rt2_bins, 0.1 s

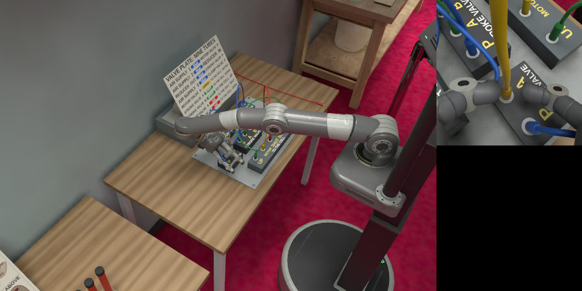R 630 135 928, -45 -60 -66, -79 61 0, 20, tips 0 -21 157, 30 125 157, 0 22 159, -30 130 151. Base. Camera -70 1207 2344, 39 -55 -74, -81 -59 0

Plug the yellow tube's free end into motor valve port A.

0 128 128 128 128 128 128 222 128 129 128 128 128 128 128 128 128 128 127 129 128 128 128
